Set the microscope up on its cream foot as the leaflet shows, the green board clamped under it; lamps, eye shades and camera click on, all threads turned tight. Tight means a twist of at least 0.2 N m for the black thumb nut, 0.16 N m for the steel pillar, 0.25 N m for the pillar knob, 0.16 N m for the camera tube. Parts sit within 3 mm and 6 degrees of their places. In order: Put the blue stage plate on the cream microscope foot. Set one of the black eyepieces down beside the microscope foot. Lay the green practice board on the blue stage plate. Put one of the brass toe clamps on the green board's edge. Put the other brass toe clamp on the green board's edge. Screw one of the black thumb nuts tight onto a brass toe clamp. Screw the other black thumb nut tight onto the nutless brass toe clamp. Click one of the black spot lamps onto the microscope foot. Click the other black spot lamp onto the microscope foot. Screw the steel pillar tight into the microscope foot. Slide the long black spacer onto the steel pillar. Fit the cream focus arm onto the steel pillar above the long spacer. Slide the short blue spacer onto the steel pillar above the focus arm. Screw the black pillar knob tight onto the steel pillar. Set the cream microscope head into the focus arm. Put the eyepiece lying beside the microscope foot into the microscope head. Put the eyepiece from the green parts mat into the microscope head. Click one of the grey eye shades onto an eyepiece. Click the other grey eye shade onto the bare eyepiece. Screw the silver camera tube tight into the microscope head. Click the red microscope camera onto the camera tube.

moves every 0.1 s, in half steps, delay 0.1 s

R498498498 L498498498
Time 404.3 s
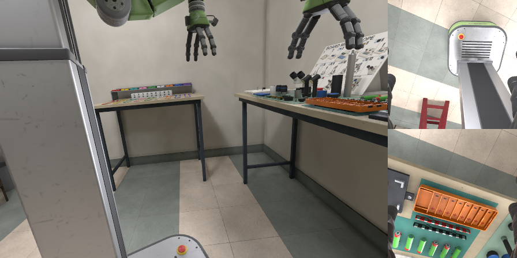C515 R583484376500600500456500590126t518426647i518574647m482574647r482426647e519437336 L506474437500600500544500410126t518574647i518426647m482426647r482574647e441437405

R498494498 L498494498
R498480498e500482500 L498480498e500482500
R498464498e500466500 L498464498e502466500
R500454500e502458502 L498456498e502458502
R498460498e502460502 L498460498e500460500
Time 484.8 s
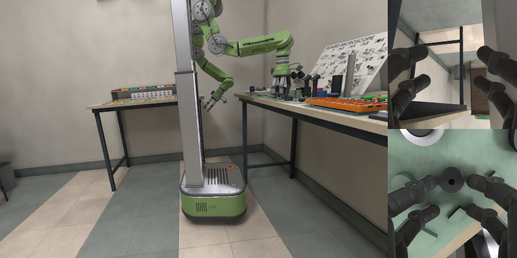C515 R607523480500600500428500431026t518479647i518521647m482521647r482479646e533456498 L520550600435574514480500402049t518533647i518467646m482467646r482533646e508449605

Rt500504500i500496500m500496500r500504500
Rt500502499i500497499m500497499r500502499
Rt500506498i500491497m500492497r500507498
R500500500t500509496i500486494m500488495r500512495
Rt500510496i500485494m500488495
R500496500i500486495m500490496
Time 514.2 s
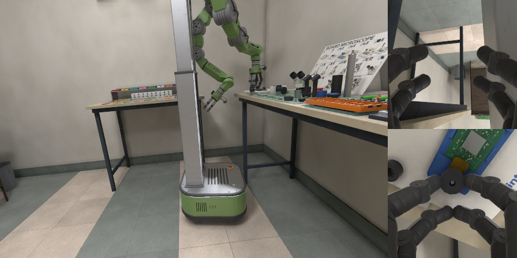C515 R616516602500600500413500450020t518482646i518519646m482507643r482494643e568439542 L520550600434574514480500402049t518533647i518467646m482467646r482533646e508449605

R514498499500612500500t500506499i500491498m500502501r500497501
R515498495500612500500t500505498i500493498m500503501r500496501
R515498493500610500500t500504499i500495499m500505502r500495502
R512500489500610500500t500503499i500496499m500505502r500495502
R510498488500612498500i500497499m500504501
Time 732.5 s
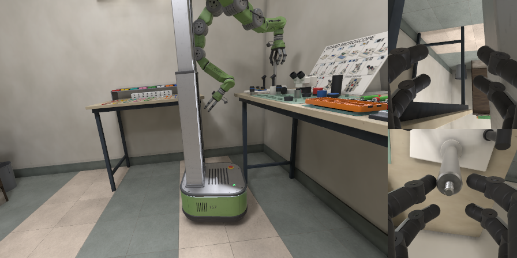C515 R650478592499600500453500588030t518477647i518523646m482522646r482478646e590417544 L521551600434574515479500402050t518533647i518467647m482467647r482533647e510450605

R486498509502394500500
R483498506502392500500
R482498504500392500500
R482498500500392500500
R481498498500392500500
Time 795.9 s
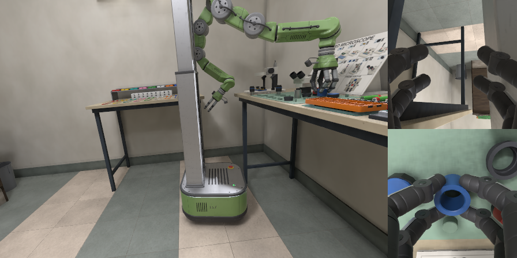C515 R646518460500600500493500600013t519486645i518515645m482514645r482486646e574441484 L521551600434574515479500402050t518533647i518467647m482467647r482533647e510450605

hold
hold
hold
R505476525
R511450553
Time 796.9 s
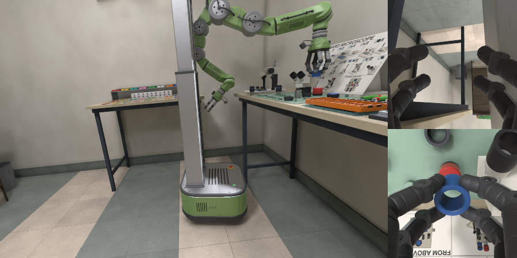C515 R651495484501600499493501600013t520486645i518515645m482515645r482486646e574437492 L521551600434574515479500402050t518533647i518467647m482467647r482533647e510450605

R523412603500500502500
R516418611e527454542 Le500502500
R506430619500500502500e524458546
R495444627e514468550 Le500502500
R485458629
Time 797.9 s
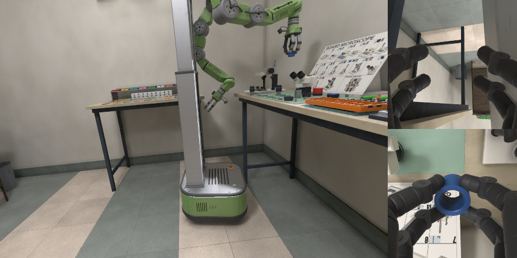C515 R651466549498600498493502600013t519486645i518515645m482515645r482486646e583420518 L521551600434574515479500402050t518533647i518467647m482467647r482533647e509451605

R480468633i501481492m501481492r501520490
R480470631i501481492m501481492r501520490
R480474622502500500500i501481492m501481492r501520491
R485496595i501481492m501481492r501520491
R490514561502500500500i501481492m501481492r501520491
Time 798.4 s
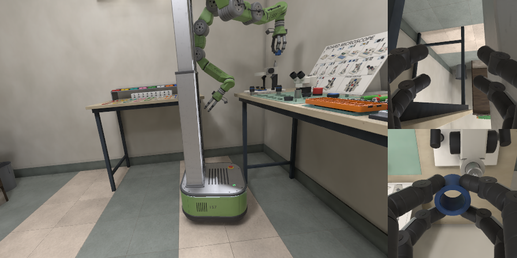C515 R646459584498600497493502600013t519486645i518515645m482515645r482486645e587412538 L521551600434574515478500402050t518533647i518467647m482467647r482533647e509451605

R495516526i501481492m501481492r501520491
Ri501481492m501481492r501520491
R499500494i501481492m501481492r501520491
Ri501481492m501481492r501520491
Ri501481492m501481492r501520491
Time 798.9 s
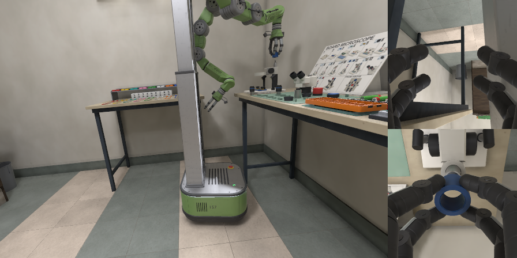C515 R646461590498600498493502600013t519486645i518515645m482515645r482486646e588411542 L521551600434574515479500402050t518533647i518467647m482467647r482533647e509451605

Ri501481492m501481492r501520491
Ri501481492m501481492r501520491
Ri501481492m501481492r501520491
Ri501481492m501481492r501520491
Ri501481492m501481492r501520491
Ri501481492m501481492r501520491
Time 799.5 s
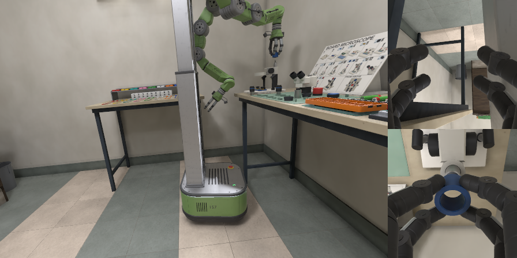C515 R646462590498600498493502600013t519486645i518515645m482515645r482486646e588411542 L521551600434574515479500402050t518533647i518467647m482467647r482533647e509451605

Ri501481492m501481492r501520491
R498508498i501481492m501481492r501520491
R497520496i501481492m501481492r501520491
R497530496502500500500i502481492m502481492r501520491
R497532496i502481492m502481492r502520491
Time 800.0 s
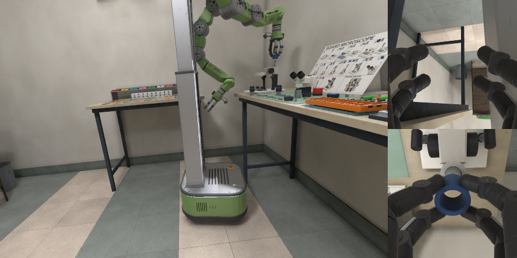C515 R646464589498600498493502600013t519486645i518515645m482515645r482486646e588412542 L521551600434574515479500402050t518533647i518467647m482467647r482533647e509451605

R497532496i502481492m502481492r502520491
R498528498i502481492m502481492r502520491
R498526498i502481492m502481492r502520491
R496524499i502481492m502481492r502520491
R496526499i502481492m502481492r502520491
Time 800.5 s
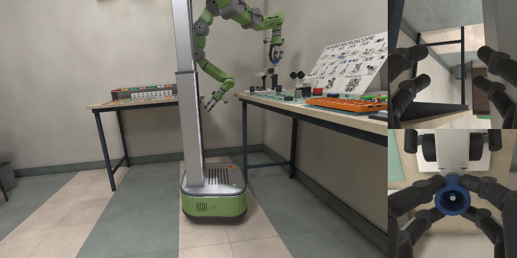C515 R646473589498600499493501600013t519486645i518515645m482515645r482486645e587416541 L521551600434574515479500402050t518533647i518467647m482467647r482533647e509451605

R497526496i502481492m502481492r502520491
R497520496i502481492m502481492r502520491
Ri502481492m502481492r502520491
Rt499511495i502483493m502483493r502518492
Rt499512495i502481492m502481492r502520491
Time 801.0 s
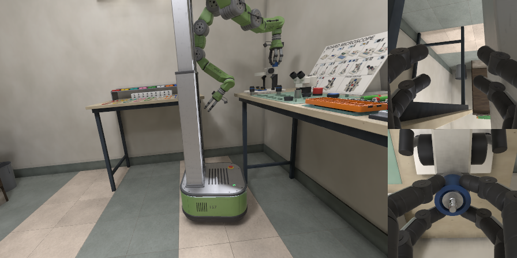C515 R646478589498600499494501600013t519486645i518515645m482515645r482486645e587418541 L521551600434574515479500402050t518533647i518467647m482467647r482533647e509451605

Ri502481492m502481492r502520491
Rt499506497i501490496m501490496r501511496
Rt500500499i500499500m500499500r500501500
Rt500499500i500501500m500501500r500499500
Rt500499500i500501500m500501500r500499500
Rt500498500i500502500m500502500r500498500
Rt500497500i500502500m500502500r500498500
Rt500490500i500510500m500509500r500489500
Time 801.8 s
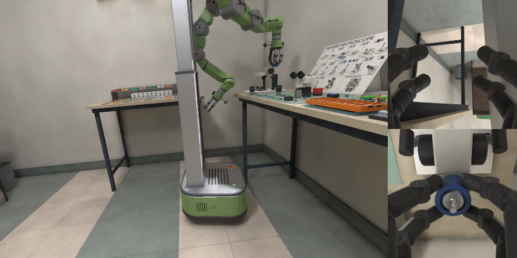C515 R646478589498600499493501600019t519483645i518518646m482518646r482483646e587419541 L521551600434574515479500402050t518533647i518467647m482467647r482533647e509451605

Rt500490501i500512500m500512500r500486500
Ri500509501m500510501r500490501
Rm500504501
Ri500500501r500500501
Rt499499500i500499500r500501500
R498482498
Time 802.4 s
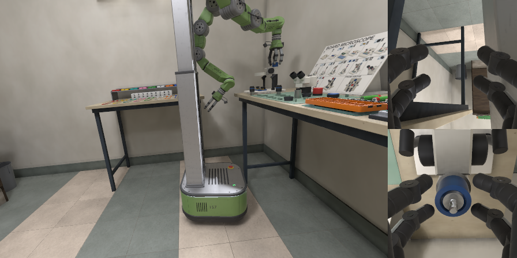C515 R646478589498600499493501600040t519473646i518529647m482529647r482471647e587419541 L521551600434574515479500402050t518533647i518467647m482467647r482533647e509451605

R498454498
R500444480500492500500e500480490 Le500502500
R505460442500478500500e496494468 Le500504500
R510486406500466500500
R513508381500456500500
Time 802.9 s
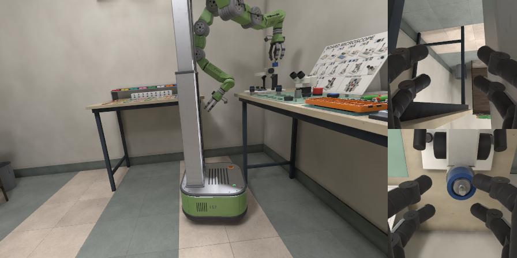C515 R646469584498600499486501599040t518472646i518528647m482528647r482472647e586417538 L521551600434574515479500402050t518533647i518467647m482467647r482533647e509451605

R515522371500450500500
R514526369498450500500
R515526371498450500500
R515524371498450500500
R514524369498450500500
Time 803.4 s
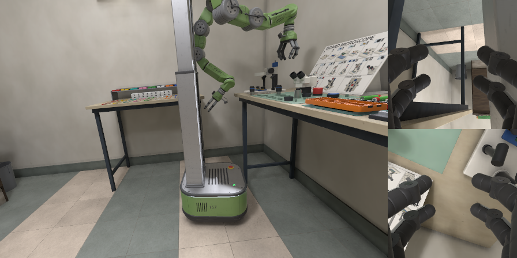C515 R650473552499600500446500584040t518472646i518528647m482528647r482472647e582424520 L521551600434574515479500402050t518533647i518467647m482467647r482533647e509451605

R514524369498450500500
R515526371498450500500
R515526371498450500500e496494450 Le504492501
R513524371500450500500
R509526372500450500500
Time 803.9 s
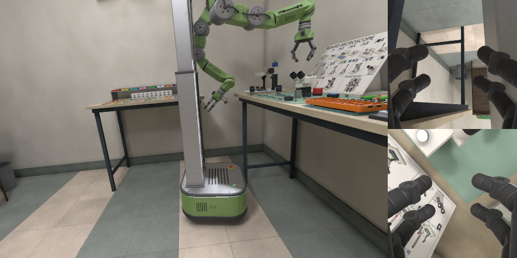C515 R655481513499600499411500546040t518472646i518528647m482528647r482472647e579425502 L521551600434574515479500402050t518533647i518467647m482467647r482533647e509450605

R503532373498450498500
R493540377498450498500
R484548381500450498500
R477552384500450500500
R473554385500450500500
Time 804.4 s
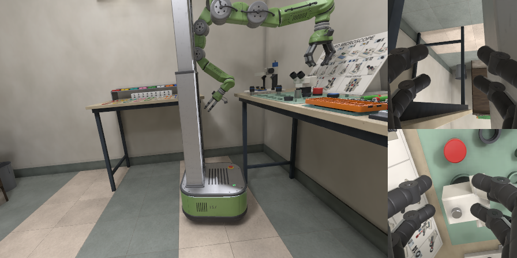C515 R655490483500600500400500506040t518472646i518528647m482528647r482472647e578427492 L521551600434574515479500402050t518533647i518467647m482467647r482533647e509450605

R475552385500450498500
R475556387498450498500
R476558391498450498500
R479556408498456498500
R486554440500464498500
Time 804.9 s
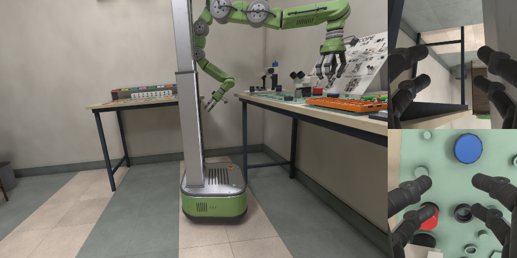C515 R648507450500600500410500456040t518472646i518528647m482528647r482472647e578430478 L521551600434574515479500402050t518533647i518467647m482467647r482533647e509450605

R492538471500476498500
R496516493
hold
R497498505498500500500
R498498502
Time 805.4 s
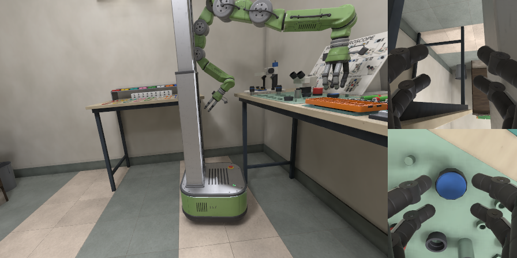C515 R647514444500600500417501444040t518472646i518528647m482528647r482472647e579431476 L521551600434574515479500402050t518533647i518467647m482467647r482533647e509450605

hold
hold
R498500500
hold
R498498502
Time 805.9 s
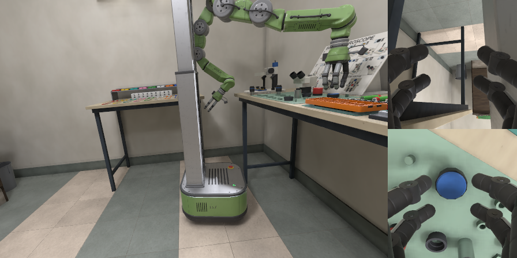C515 R647514444500600500417500444040t518472646i518528647m482528647r482472647e579431476 L521551600434574515479500402050t518533647i518467647m482467647r482533647e509450605

hold
hold
hold
R496520503
R497540505
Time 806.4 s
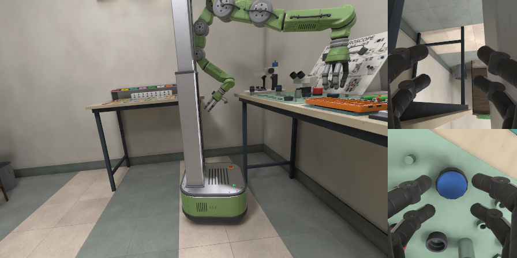C515 R647514444500600500417500444040t518472646i518528647m482528647r482472647e579431476 L521551600434574515479500402050t518533647i518467647m482467647r482533647e509450605

R499544504
R500532500
R498518500
hold
hold
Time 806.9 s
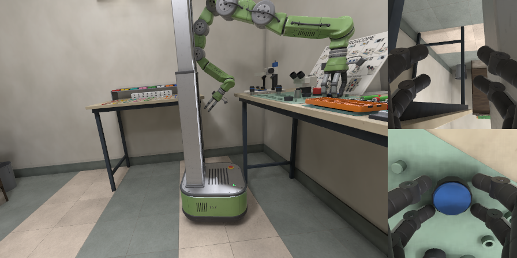C515 R647523445500600500417500444040t518472646i518528647m482528647r482472647e581433475 L521551600434574515479500402050t518533647i518467647m482467647r482533647e509450605

hold
hold
hold
R500498500
hold
hold
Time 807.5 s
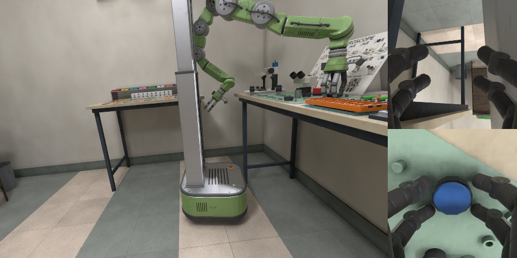C515 R647523445500600500417500444040t518472646i518528647m482528647r482472647e581433475 L521551600434574515479500402050t518533647i518467647m482467647r482533647e509450605

hold
Rt500505501i500494500m500494500r500506500
Rt500510500i500489500m500489500r500512500
Rt500512500i500488500m500488500r500512500
Rt500502499i500497499m500497499r500503499
Rt500504498i500492497m500493497r500507497
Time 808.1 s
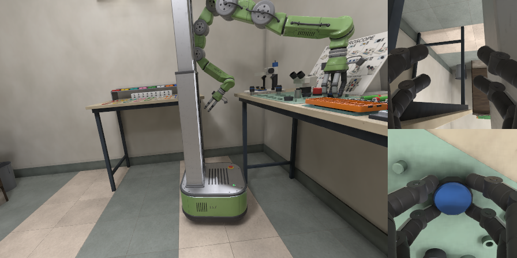C515 R647523445500600500417500444027t518479647i518522648m482521647r482479648e581433475 L521551600434574515479500402050t518533647i518467647m482467647r482533647e509450605

Rt500509496i500485494m500486494r500514494
Rt500512495i500482493m500483493r500517493
Rt500512496r500517494
R498488502r500517494
R498470502i500482493
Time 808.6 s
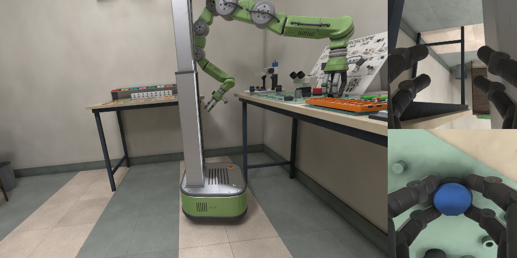C515 R647523445500600500417500444025t518480646i518520646m482519645r482480646e581433475 L521551600434574515479500402050t518533647i518467647m482467647r482533647e509450605

R498468500t500512496m500484495r500518494
R498482500i500481493m500484494r500518493
hold
hold
hold
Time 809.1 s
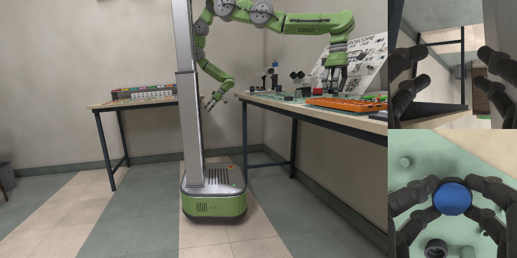C515 R647518445500600500417500444024t519480646i518520646m482519645r482480646e580432476 L521551600434574515479500402050t518533647i518467647m482467647r482533647e509450605

R498482529500488500500e489494516 Le500502500
R496462560500472500500e476494533 Le500504500
R495442589500460498500e468492545 Le500504500
R497432607500452500500
R497428617500448500500
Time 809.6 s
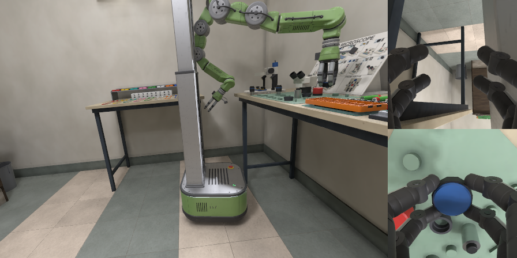C515 R647508461501600499435500424024t519480646i518520646m482519645r482480646e574430485 L521551600434574515478501402050t518533647i518467647m482467647r482533647e509451605

R497428617500446502500
R499428616500446502500
R499430615502446502500
R498434619502446502500
R496438623502446502500
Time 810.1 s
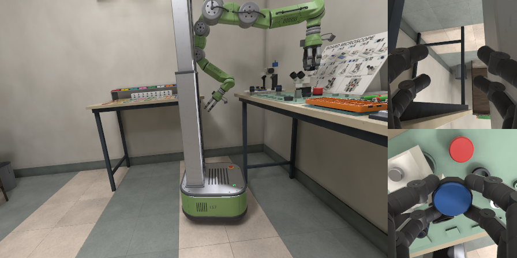C515 R646491489502600499474500403024t519480646i518520646m482519645r482480646e569426494 L521551600434574515479500402050t518533647i518467647m482467647r482533647e509451605

R497446627502446502500
R498452629502446502500
R498458629500446502500
R498458629502446500500
R497458627502446500500
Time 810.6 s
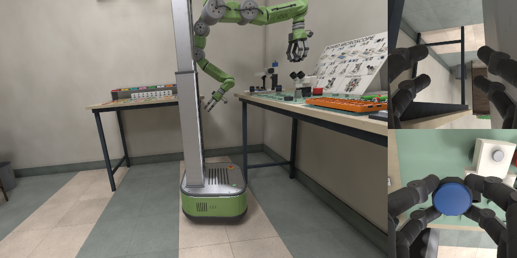C515 R646478523501600499524499403024t519480646i518520646m482519645r482480646e570419505 L521551600434574515479500402050t518533647i518467647m482467647r482533647e509451605

R498456629502446500500
R498456629502446502500
R497456627502448502500e531472561
R497456627502448500500e532478565
R497458627502448500500
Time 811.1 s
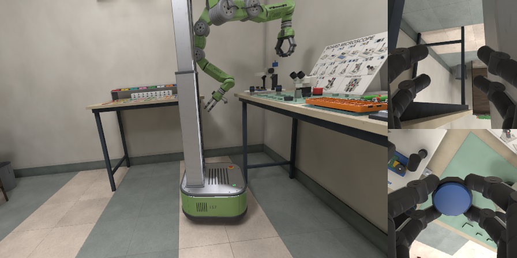C515 R646467558500600500567500426024t519480646i518520646m482519645r482480646e577411520 L521551600434574515478500402050t518533647i518467647m482467647r482533647e509451605

R497458625502446500500
R496464619502446500500i501481493m501484495r501518494
R496488593504454499500
R498508560504462497500i501481493m501484495r501518494
R499512525504478497500i501481492m501484494r501518493
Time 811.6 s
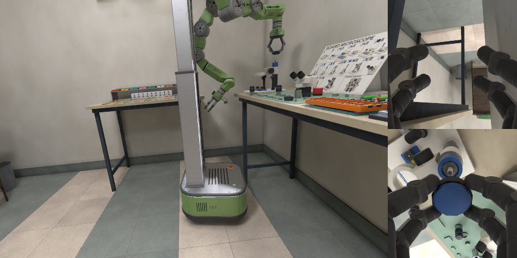C515 R645460588499600500593501464024t519480646i518520646m482519646r482480646e585401538 L521551600434574515479500402050t518533647i518467647m482467647r482533647e508452606

Ri501481492m501484494r501518493e503530505 Le511488496
R499500496502500500500i501481492m501484494r501518493e502532500 Le511486496
Ri501481493m501485495r501518493
Ri501481493m501485495r501518493
Ri501481493m501485495r501518493
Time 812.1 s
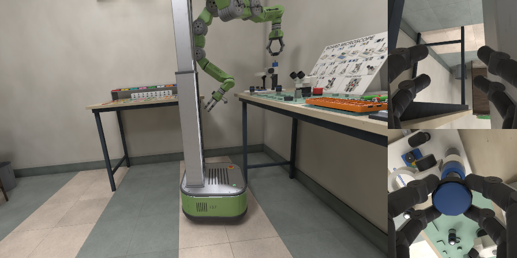C515 R646461590500600501596500470024t519480646i518520646m482519646r482480646e586404541 L521551600434574515479500402050t518533647i518467647m482467647r482533647e510450605

Ri501481493m501485495r501518493
Ri502481493m502485495r502518493
R497498495i502481493m502485495r502518493
Ri502481493m502485495r502518493
R497498495i502481493m502484495r502518493
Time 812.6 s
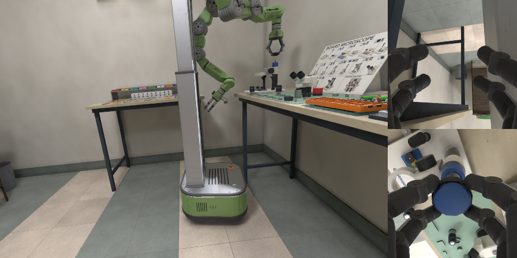C515 R646461590500600501595500470024t519480646i518520646m482519646r482480646e586405540 L521551600434574515479500402050t518533647i518467647m482467647r482533647e510450605

Ri502481493m502484495r502518493
R498498498i502481493m502485495r502518493
Ri502481493m502485494r502518493
R498504498t499512496i502481493m502485494r502518493
R497514496i502481493m502485494r502518493
R499520496498500500500i502481493m502485495r502518493
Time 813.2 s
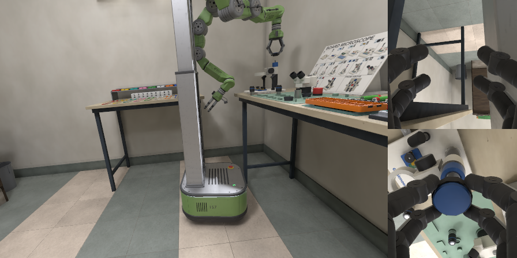C515 R646463590500600501595500470024t519480646i518520646m482519646r482480646e586406540 L521551600434574515479500402050t518533647i518467647m482467647r482533647e510450605

R499524496i502481493m502485494r502518493
R500522498i502481493m502485494r502518493
R498522498i502481493m502485494r502518493
R498520498i502481493m502485494r502518493
R497520496i502481493m502485495r502518493
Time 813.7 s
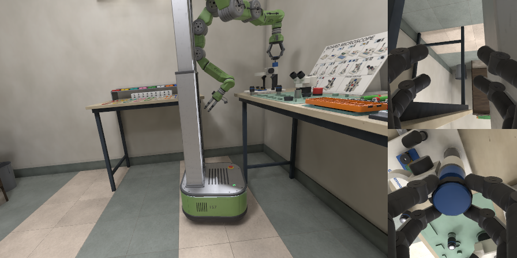C515 R646469589500600500595500470024t519480646i518520646m482519646r482480646e586408541 L521551600434574515479500402050t518533647i518467647m482467647r482533647e510450605

R498514498i502481493m502485495r502518493
Ri502481493m502485495r502518493
R498500498i502481493m502485494r502518493
Ri502481493m502484494r502518493
Ri502481493m502484494r502518493
R498498498500524500500t499511496i502483494m502486495r502517494
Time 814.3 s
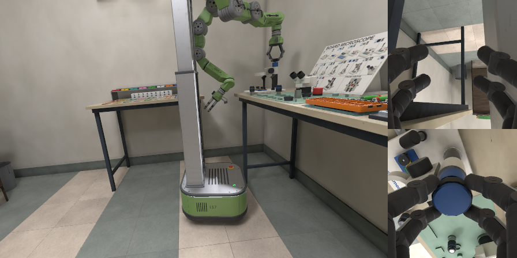C515 R646471589500600500595500470024t519480646i518520646m482519646r482480646e586409540 L521551600434574515479500402050t518533647i518467647m482467647r482533647e510450605

R498498498500568500500i502484494m502487495r502516494
R498498498500600500500t499510497i502484495m502488496r502515495
R498498498500610500500i502485495m502488496r502514495
R498500498500612500500i502485495m502488496r502514495
R498500498500612500500i502485495m502488496r502514495
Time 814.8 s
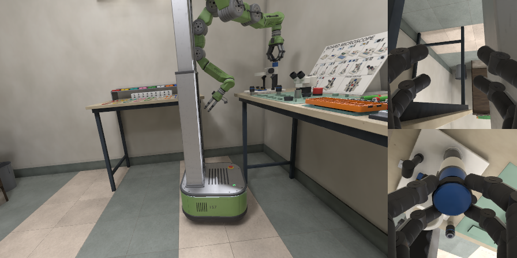C515 R646471589500600501550501414025t518480646i518520646m482520646r482480646e586412540 L521551600434574515479500402050t518533647i518467647m482467647r482533647e510450605

R498500498500612500500t500509497i502485495m502488496r502513495
R498500498500612500500i502486495m502488496r502513495
R498500498500612500500i502486495m502488496r502513495
R498500498500612500500i502486495m502488497r502513496
R498500498500612500500i502486495m502488497r502513496
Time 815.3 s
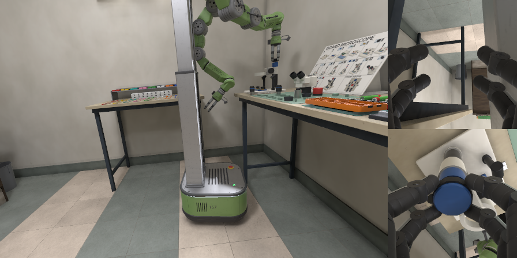C515 R646471589500600501451501413025t518480646i518521646m482520646r482480646e586417540 L521551600434574515479500402050t518533647i518467647m482467647r482533647e510450605

R498500498500612500500i502486495m502488496r502513495
R498500498500612500500i502486495m502488496r502513495
R498500498500612500500i502486495m502488496r502513495
R498500498500612500500i502486495m502489496r502513495
R498500498500612500500i502486495m502489496r502513495
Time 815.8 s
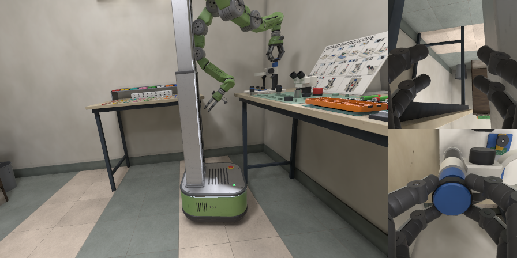C515 R646471590501600500400501498025t518480646i518520646m482520646r482480646e586420541 L521551600434574515479500402050t518533647i518467647m482467647r482533647e510450605

R498500498500612500500i502486495m502489496r502513495
R498500498500612500500i502486495m502489496r502513495
R498500498500612500500i502486495m503489496r502513495
R498500498500612500500i502486495m503489497r503513496
R498498498500610500500i503486495m503489497r503513496
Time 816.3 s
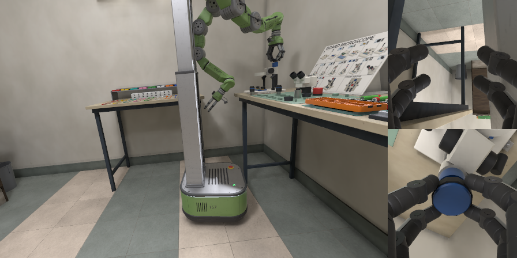C515 R646472590500600499457501590025t518480646i518520646m482520646r482480646e587422542 L521551600434574515479500402050t518533647i518467647m482467647r482533647e510450605

R498498498500612500500i503486496m503489497r503513496
R498500498502612500500i503486495m503489496r503513495
R498500498502612500500i503486495m503489496r503513495
R498500498500612500500i503486495m503489496r503513495
R498500498500612500500i503486495m503489497r503513496
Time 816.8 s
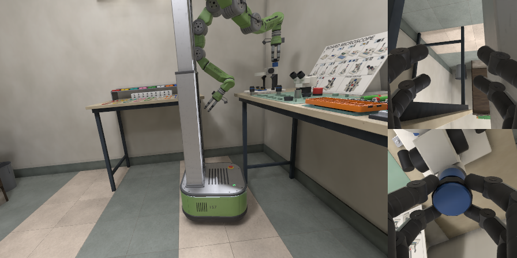C515 R646472589499600500547500588025t518480646i518520646m482520646r482480646e587423542 L521551600434574515479500402050t518533647i518467647m482467647r482533647e510450605

R498500498500610500500i503486495m503489497r503513496
R498498498500612500500i503486496m503489497r503513496
R498500498500588498500i503486495m503489496r503513495
R498500498500544498500i503486495m503489496r503513495
Ri503486495m503489496r503513495
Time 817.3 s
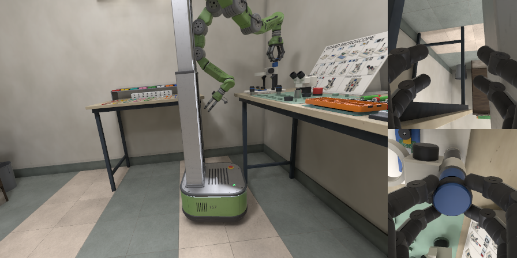C515 R646472589500600500599500516025t518480646i518520646m482520646r482480646e587424542 L521551600434574515479500402050t518533647i518467647m482467647r482533647e510450605

Ri503486495m503489497r503513496
Ri503486495m503489497r503513496
Rt500505498i501493498m501494498r501507498
Rt499500500i500499500m500499500r500501500
Rt500499500i500501500m500501500r500499500
Rt500498500i500501500m500502500r500499500
Rt500498500i500502500m500502500r500498500
Rt500497500i500503500m500503500r500498500
Rt500493500i500508500m500508500r500492500
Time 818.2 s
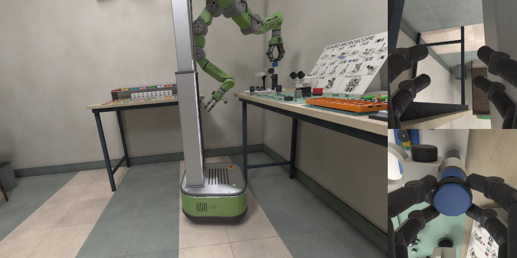C515 R646472589500600500599500516030t518477646i518522646m482522646r482477646e587424542 L521551600434574515479500402050t518533647i518467647m482467647r482533647e510450605

Rr500492500
Rr500494500
Rr500498500
R498498498500494500500
R498498498500482500500
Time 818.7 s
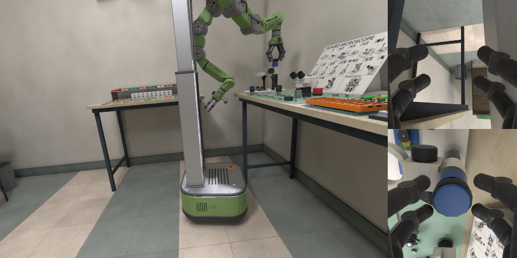C515 R646472590500600500599500516044t518470646i518530646m482530646r482470646e587424542 L521551600434574515479500402050t518533647i518467647m482467647r482533647e510450605

R498498498500456500500
R498498498500420500500
R498496498500394500500
R498498498500386500500
R498498498500386500500
